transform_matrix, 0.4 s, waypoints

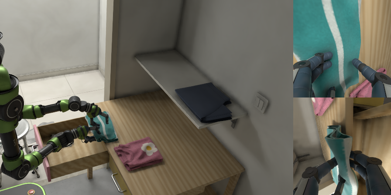R 575 -7 775, 88 5 -47, -47 -3 -88, 7, tips 0 -10 143, 12 14 146, -12 15 146. L 629 62 788, 45 -15 -88, 82 -32 47, 44, tips 0 31 145, 12 -29 147, -12 -30 146. Base. Camera 53 -1356 2104, 43 69 -58, 88 -46 10
right matrix: 0.054 -0.472 0.880 0.575 -0.999 -0.028 0.047 -0.007 0.002 -0.881 -0.473 0.775; gripper: 0.007; thumb: 0.000 -0.010 0.143; index: 0.012 0.014 0.146; middle: -0.012 0.015 0.146
left matrix: 0.354 0.822 0.445 0.629 0.935 -0.322 -0.148 0.062 0.021 0.469 -0.883 0.788; gripper: 0.044; thumb: 0.000 0.031 0.145; index: 0.012 -0.029 0.147; middle: -0.012 -0.030 0.146
base: 0.000 0.000 0.000

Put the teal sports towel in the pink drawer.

right matrix: 0.055 -0.465 0.884 0.567 -0.999 -0.026 0.048 -0.007 0.001 -0.885 -0.466 0.774; gripper: 0.000; thumb: 0.000 0.008 0.134; index: 0.012 -0.002 0.139; middle: -0.012 -0.003 0.139
left matrix: 0.359 0.815 0.455 0.624 0.933 -0.327 -0.149 0.063 0.027 0.478 -0.878 0.788; gripper: 0.047; index: 0.012 -0.031 0.147; middle: -0.012 -0.034 0.148
